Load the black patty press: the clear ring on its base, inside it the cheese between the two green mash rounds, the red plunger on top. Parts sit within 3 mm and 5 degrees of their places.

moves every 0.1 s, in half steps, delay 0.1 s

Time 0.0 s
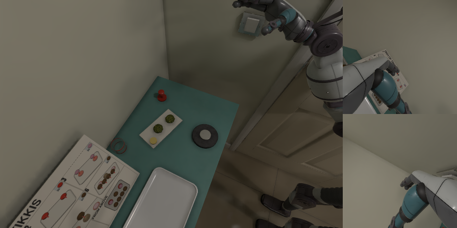C559 R556575379408482464466488593119t521486652i530630654m506630655e685673338 L490629225482489598597514520119t521513652i530370654m506370654e618629116

hold
B500501500
B502505500
B504511500
B506517500
B507522500
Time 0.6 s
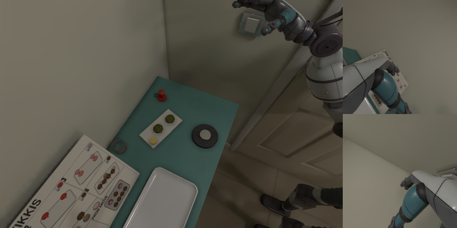C559 R554575377408482464466488593119t521486652i530630654m506630655e683673335 L489629224482489598597515520119t521513652i530370654m506370654e616629113

B509527500
B510530500
B511533500
B512536500
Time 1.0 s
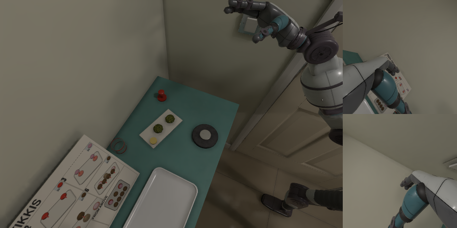C559 R545575368408482464466488593119t521486652i530630654m506630655e674673326 L480629215482489598597514520119t521513652i530370654m506370654e607629104

B513538500
B513539500
B513538500
B512537500
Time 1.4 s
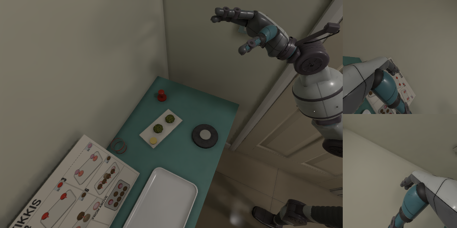C559 R533575356408482464466488593119t521486652i530630654m506630655e662673314 L468629203482489598597514520119t521513652i530370654m506370654e595629092

B512536500
B511534500
B510530500
B508526500
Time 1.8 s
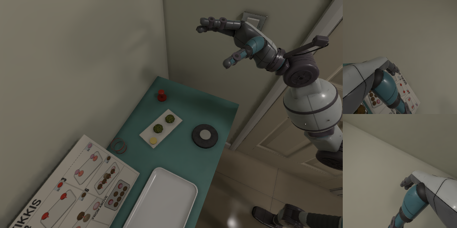C559 R523575346408482464466488593119t521486652i530630654m506630655e652673304 L457629192482489598597514520119t521513652i530370654m506370654e585629081

B507521500
B506517500
B504511500
B502506500
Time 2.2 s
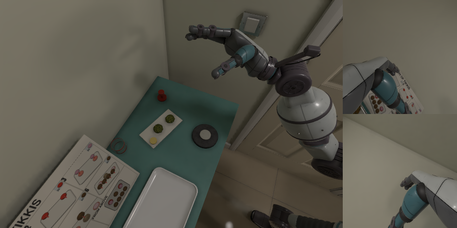C559 R516575339408482464466488593119t521486652i530630654m506630655e646673298 L451629185482489598597514520119t521513652i530370654m506370654e579628076

hold
hold
hold
hold
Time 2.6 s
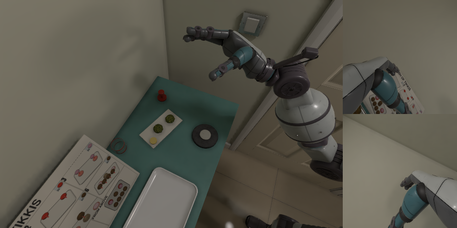C559 R516575339408482464466488593119t521486652i530630654m506630655e646673298 L451629185482489598597514520119t521513652i530370654m506370654e579629076

hold
hold
Ri499500500m500497500
Ri497500500m500476497
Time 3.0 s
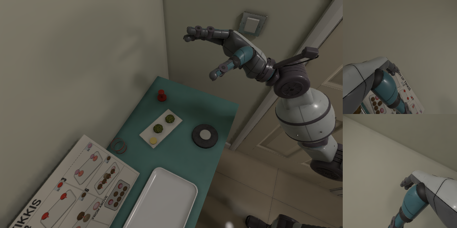C559 R516575339408482464466488593119t521486652i530630654m506630655e646673298 L450629185482489598597514520119t521513652i530370654m506370654e579629076

Ri494500499m501442479
Ri493500499m502433450
Rm502453445
Rm502482462
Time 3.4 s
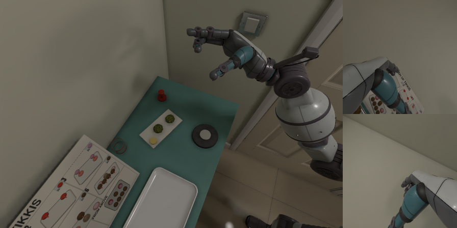C559 R516575339408482464466488593089t521486652i523629653m507562619e646673298 L451629185482489598597514520119t521513652i530370654m506370654e579629076

hold
Rm500500495
hold
Rm500500499
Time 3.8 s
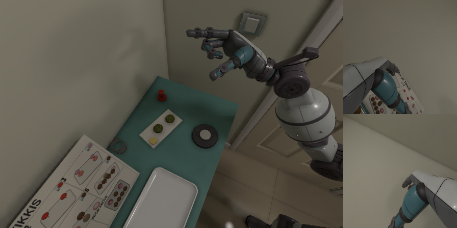C559 R516575339408482464466488593085t521486652i522629653m508555593e646673298 L451629185482489598597514520119t521513652i530370654m506370654e579629076

R498506500500500496500t500503501i499490502
R492520502503502486500t500506501i500487502
R486536501505502476500t500509501i500486501
R478556503507502472500t500510500i500489500
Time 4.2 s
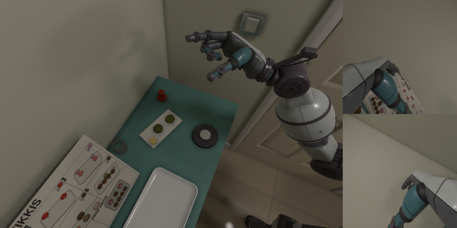C559 R514579339407491465466490593072t522492653i522616655m508554593e646672299 L451629185482489598597514520119t521513652i530370654m506370654e579629076

R472574503507504472500t500510500i500489500
R466590505507504472500t500510500i500489497
R462596503507502470500t500510500i501489491
R460598505507502470500t500510499i502490486e504498508
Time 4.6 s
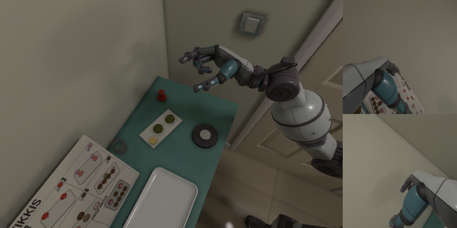C559 R508597340406511467466492594052t522505653i522601651m508554593e647672300 L451629185482489598597514520119t521513652i530370654m506370654e579629076

R460600505507504472500t500510495i501496492e500498504
R460600505507504472500t501511488i501497492
R460600505507504470500t502511484i500498496
R460600505505504470500t501510497i501494496m500500499
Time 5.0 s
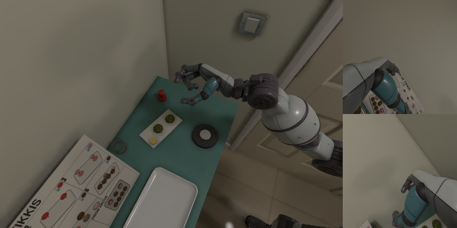C559 R499619341410531470467494594034t523520642i524594638m508554593e647672300 L451629185482489598597514520119t521513652i530370654m506370654e579629076

R458602502505504472500t499497503i500500499m500500501
R458602502507502472500t500500497i500500499e480496501
R460600503507502470500t500503496i500498500m500500499e476494505
R460598507507504470500t500499497i500500499m500500499e472492505
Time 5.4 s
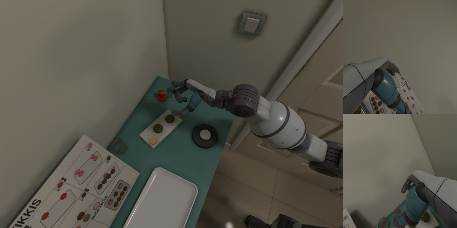C559 R491641342417549473467496594030t523523639i524592637m508554593e642671300 L451629185482489598597514520119t521513652i530370654m506370654e579629076

R458600502507504472500t501500495i500501499m500500499e473488515
R458600502507504472500t501504498i501496499m500500499e477482531
R460600505507504472500t500500498i500501500m500500501e469482525
R462598505507504472500t500500498
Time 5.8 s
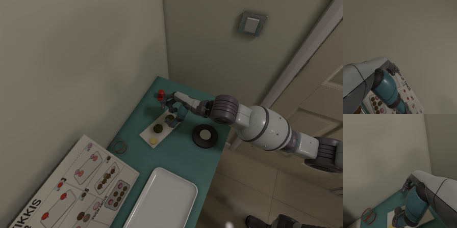C559 R483662343428566478469498595027t524525637i525590636m508554592e637668304 L451629185482489598597514520119t521513652i530370654m506370654e579629076

R468592503505502472500
R476580501505502474500
R484560499505502480500e470490501
R492544500504502488500e490492510
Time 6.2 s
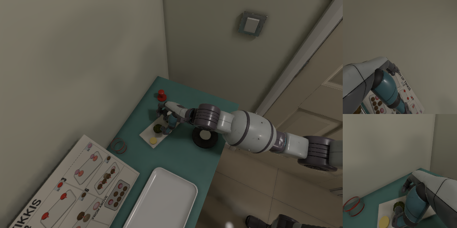C559 R478680343440578481470500595030t524523634i524593637m508554593e629666303 L450629185482489598597514520119t521513652i530370654m506370654e579629076

R498526502e501494516
R502514502e504498510
hold
hold
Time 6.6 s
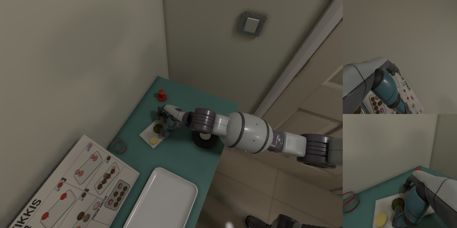C559 R478683344442579482471500596030t524523634i524593637m508554593e629665305 L451629185482489598597514520119t521513652i530370654m506370654e579629076

R500498498
R498502498
R492510496
R488518496
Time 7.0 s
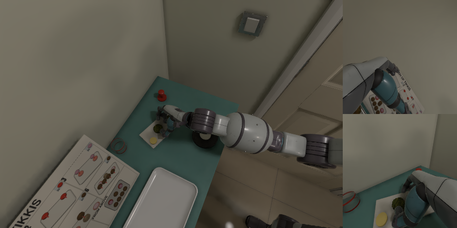C559 R477684343442579482471500596030t524523634i524593637m508554593e629665305 L451629185482489598597514520119t521513652i530370654m506370654e579629076

R488522496
R494522496
R498516498
R500512500
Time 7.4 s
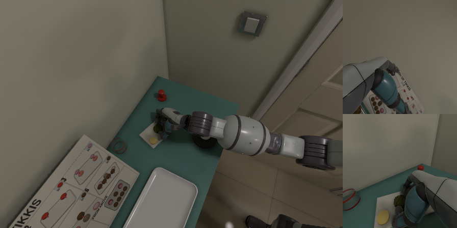C559 R475688342442579482471500596030t524523634i524593637m508554593e628666304 L451629185482489598597514520119t521513652i530370654m506370654e579629076

hold
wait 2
Rt500502499i500498499
Rt500504499i500495499
Rt500504499
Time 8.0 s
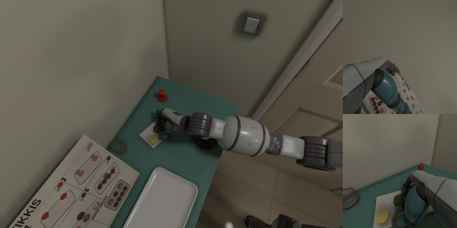C559 R475689342442579482471500596028t524524634i524592636m508554593e628666303 L451629185482489598597514520119t521513652i530370654m506370654e579629076

Ri500497499
Rt500504500i500495500
Ri501495500
Rt500499500i500499500
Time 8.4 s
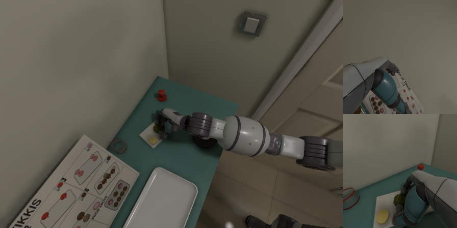C559 R475689342442579482471500596022t524528634i525587636m508554593e628666303 L451629185482489598597514520119t521513652i530370654m506370654e579629076

Rt500501499i500498499m500500499
Rt501504498i501496498m500499496
Rt501504499i501497499
R500494500t501505499i501495499m500500496
R502478500t500504499m500500496
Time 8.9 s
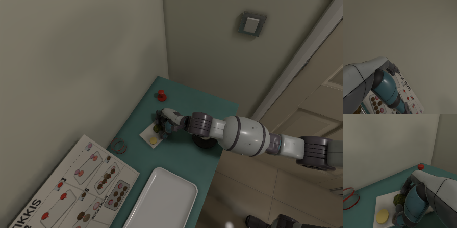C559 R475689342442579482471500596021t524528634i526586636m508554589e628666303 L451629185482489598597514520119t521513652i530370654m506370654e579629076

R514460499500502500500t500505498i500495498m500500496
R538454493500508500500m500500496e524508499
R565462486500512500500m500500496e546518492
R589476483500514500500i501494498m500500496
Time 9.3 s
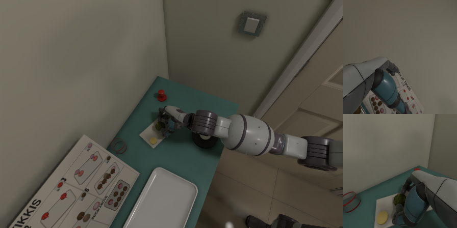C559 R483680341441579485475500597021t524529633i525587636m508554584e633667303 L450629185482489598597514520119t521513652i530370654m506370654e579629076

R603486482500512500500t500506499m500500496
R611496480498512500500i501493498m500501497e589528473
R609498480500512498500e591524473
R609502480500514498500t500506498m500502498e591520469
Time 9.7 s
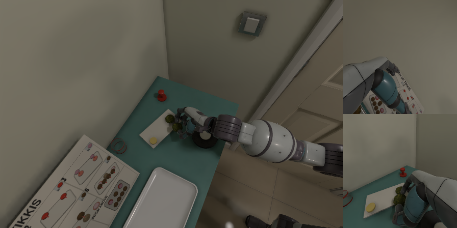C559 R504678338439579491484500599021t524529634i525586636m508555580e651673297 L451629185482489598597514520119t521513652i530370654m506370654e579628076

R607504482500514498500e589518467
R599506482500514500500e583514465
R587512483498512498500
R567514486500512500500
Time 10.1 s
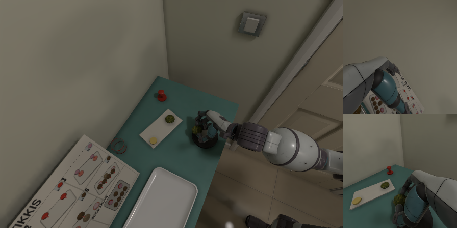C559 R525679334439579496494500600022t524529634i525586636m508556578e668676290 L451629185482489598597514520119t521513652i530370654m506370654e579628076

R544520492500512498500
R520520495
R504514498500504500500
R500508500500502500500
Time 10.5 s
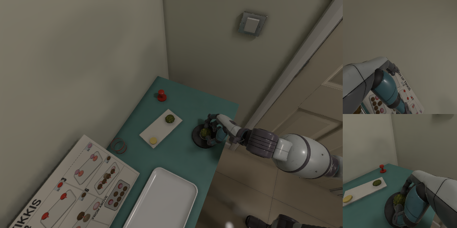C559 R531683333439579500499500600022t524529634i525586636m508556578e673677285 L451629185482489598597514520119t521513652i530370654m506370654e579629076

R500504500
hold
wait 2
R500504498
R502506498
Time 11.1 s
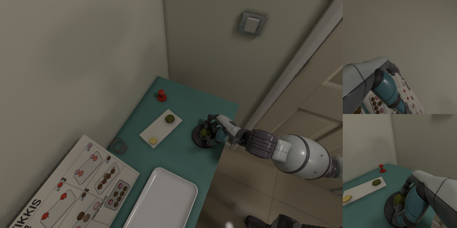C559 R531683333439579500500500600022t524529634i525586636m508556578e673677285 L451629185482489598597514520119t521513652i530370654m506370654e579629076

R502508498
R500506500
R500506500
R500504500
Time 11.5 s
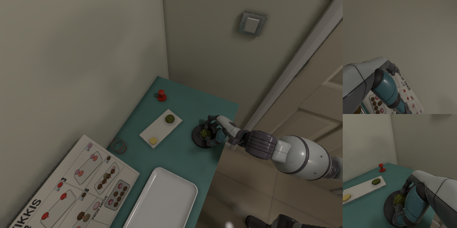C559 R531685333439579500500500600022t524529634i525586636m508556578e673678284 L451629185482489598597514520119t521513652i530370654m506370654e579629076

R500504500
R500504500
R500504500
R500504500e502498506
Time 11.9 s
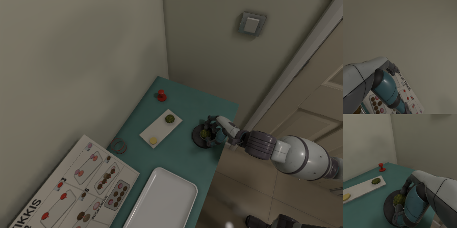C559 R531685333439579500500500600022t524529634i525586636m508556578e673678284 L451629185482489598597514520119t521513652i530370654m506370654e579629076

R500500500
hold
hold
hold
hold
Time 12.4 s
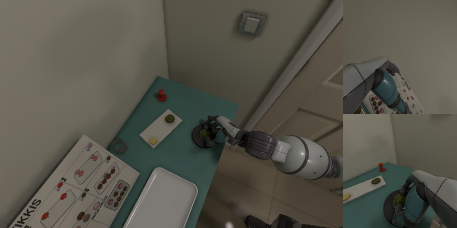C559 R531685333439579500500500600022t524529634i525586636m508556578e673677285 L451629185482489598597514520119t521513652i530370654m506370654e579629076

hold
Rt500504498i501495498
R500498500t500502499i500498499e496502492
Rt500499500i500501500
hold
Rt500498500i500501500
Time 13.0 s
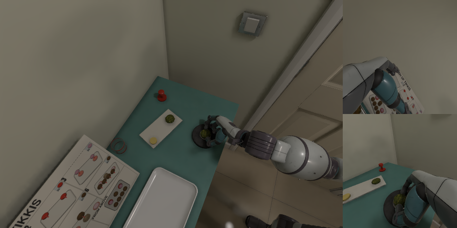C559 R531685333439579500500500600023t524528634i525587636m508556578e673678284 L451629185482489598597514520119t521513652i530370654m506370654e579629076

Rt500498500i500502500
Rt500496500i499505500m500499506
Rt500495502i499506501m500497509
Rt500497501m500499510
Rm500500507
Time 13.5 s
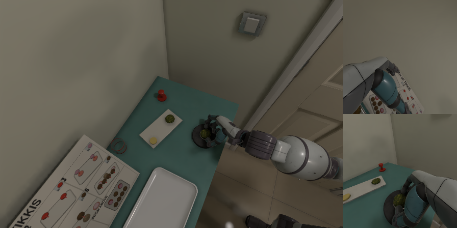C559 R531685333439579500500500600029t524523635i524592636m508554585e673678284 L451629185482489598597514520119t521513652i530370654m506370654e579629076

R498498500m500501506
R494486500
R484472499
R458470496m500500501e455496524
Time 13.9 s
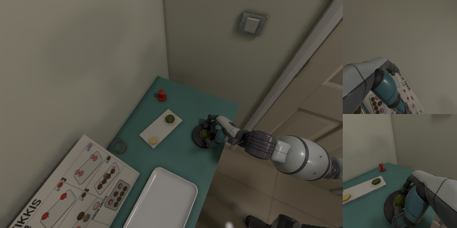C559 R530683333439579500500500600031t524523635i524593637m508555592e671678284 L451629185482489598597514520119t521513652i530370654m506370654e579629076

R432478493500498500500e440488552
R410488493e422488547
R400494492500496500500e409488531
R392498488e406480541
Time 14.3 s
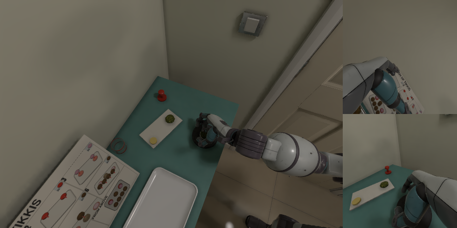C559 R515679332439579500499500600031t524523635i524593637m508555593e656676292 L451629185482489598597514520119t521513652i530370654m506370654e579629076

R392496488500496500500e406474539
R392498490e406468541
R394502490498496500500e409466537
R396504492e412460543
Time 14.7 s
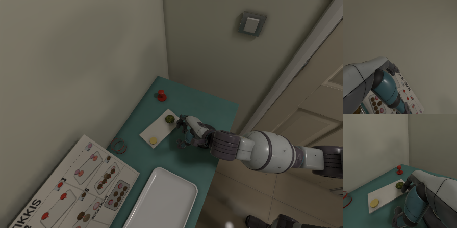C559 R493679329439579499497499600031t524523635i524593637m508555593e636669300 L451629185482489598597514520119t521513652i530370654m506370654e579629076

R402506490e419460537
R418514493500496500500e433468520
R438522494e451474514
R464524495e475480519
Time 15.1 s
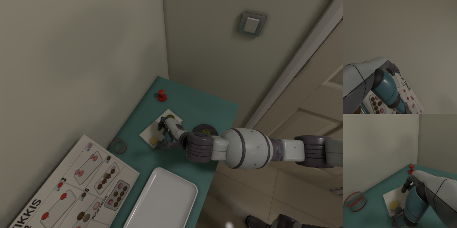C559 R475682328440580497495500600031t524523635i524593637m508555593e621662305 L450629185482489598597514520119t521513652i530370654m506370654e579629076

R488522500e495488522
R500518500e506496512
hold
hold
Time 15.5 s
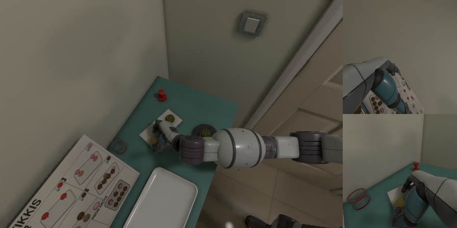C559 R471685327439579497494500600031t524523635i524593637m508555593e620661308 L451629185482489598597514520119t521513652i530370654m506370654e579629076

hold
hold
hold
R500502502t500503499i501497499
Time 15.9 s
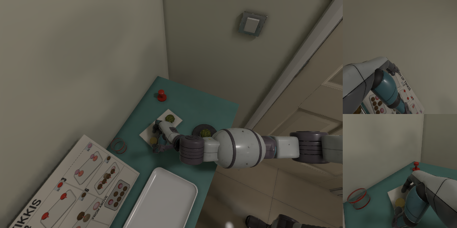C559 R471685327439579497494500600031t524523635i524593637m508555593e621661308 L451629185482489598597514520119t521513652i530370654m506370654e579629076

R498508502t500501500i500499500
R496510502t500503500i500497500m500500498
R496512502t500502499i500499499m500499500
R496510500t500499500i500501500m500500501
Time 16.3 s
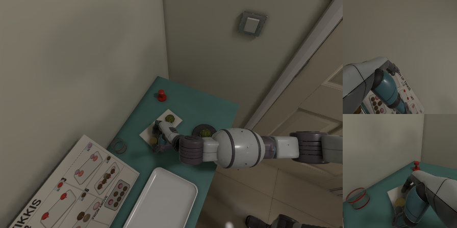C559 R471687328439579497494500600026t524526634i524591636m508554592e620661308 L451629185482489598597514520119t521513652i530370654m506370654e579629076

R498512500t500501500i500499500m500500499
R498512500t500501499i500498499m500501500
R500512500t500504498i501496498m500500499
R500512500t501505498i501494498m500500496
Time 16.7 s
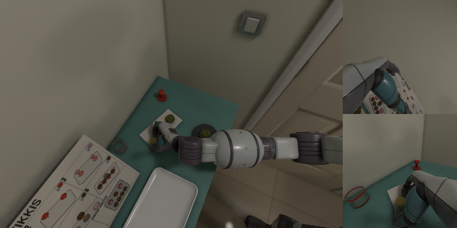C559 R470689328439579497494500600024t524527633i525589635m508555592e620661307 L451629185482489598597514520119t521513652i530370654m506370654e579629076

R500512500t501505499i501495499
R500512500t500499501i500501501m500500502
R500498500
R500496500i499505502
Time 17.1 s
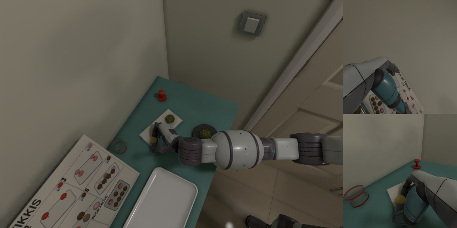C559 R471690328439579497494500600020t525530633i526586634m508554592e620661307 L451629185482489598597514520119t521513652i530370654m506370654e579628076

Rt498497501
hold
Rt499500500i499502500
hold
R500498500t500501500
R500494502
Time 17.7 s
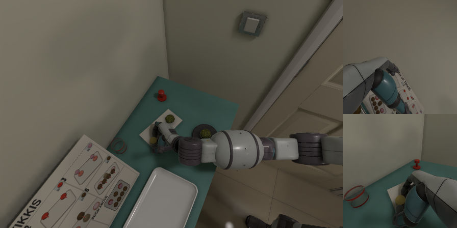C559 R470690328439579497494500600024t524528633i525590635m508555593e620661307 L451629185482489598597514520119t521513652i530370654m506370654e579629076

Ri500499500
R500496500
Ri500498500
hold
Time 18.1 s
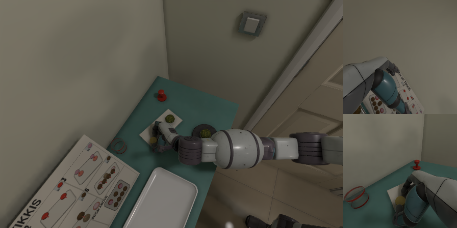C559 R470689328439579497494500600023t524528633i525589635m508555593e620661307 L451629185482489598597514520119t521513652i530370654m506370654e579629076

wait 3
R500502500
R500504500
hold
R500502500
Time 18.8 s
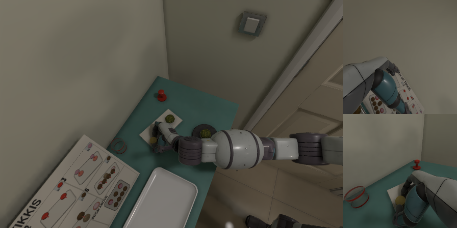C559 R470689328439579497494500600023t524528633i525588635m508555593e620661307 L451629185482489598597514520119t521513652i530370654m506370654e579629076

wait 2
Rt500503500i500497500
Rt501504500i501495500
Ri501495500
Rt500503500i501495500
